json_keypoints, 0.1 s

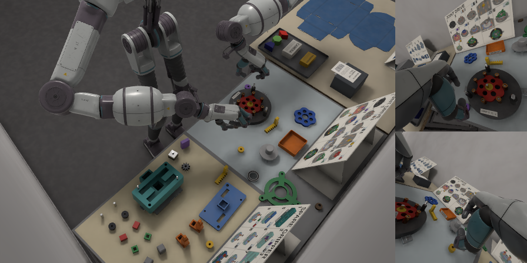R 621 -101 972, 37 33 -87, 65 57 50, 17, tips 24 32 133, 26 84 135, 9 55 93. L 462 133 958, 2 0 -100, -76 -65 -2, 23, tips 24 -28 133, 25 -88 135, 9 -54 93. Base. Camera 1150 -829 2249, -40 38 -83, 66 75 3
{"right": {"points": [576.6, -140.8, 1075.4, 609.4, -111.6, 962.2, 633.6, -90.1, 981.0], "thumb": [24.1, 31.7, 133.0], "index": [25.7, 84.4, 135.1], "middle": [8.7, 54.5, 92.8]}, "left": {"points": [459.5, 132.4, 1078.2, 445.9, 118.7, 957.8, 478.8, 146.4, 958.6], "thumb": [24.0, -27.5, 133.4], "index": [25.0, -87.5, 135.3], "middle": [8.6, -54.4, 92.8]}, "base": [0.0, 0.0, 0.000]}

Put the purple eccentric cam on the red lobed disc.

{"right": {"points": [576.3, -140.9, 1075.8, 609.0, -111.7, 962.5, 633.4, -90.0, 981.4], "thumb": [24.0, 31.4, 133.2], "index": [25.1, 84.8, 135.7], "middle": [8.8, 54.8, 92.7]}, "left": {"points": [446.8, 144.6, 1069.2, 434.4, 130.1, 948.8, 462.5, 162.1, 949.6], "thumb": [24.0, -27.5, 132.4], "index": [24.8, -87.0, 135.3], "middle": [8.6, -54.8, 92.7]}, "base": [-0.2, 0.0, 0.000]}
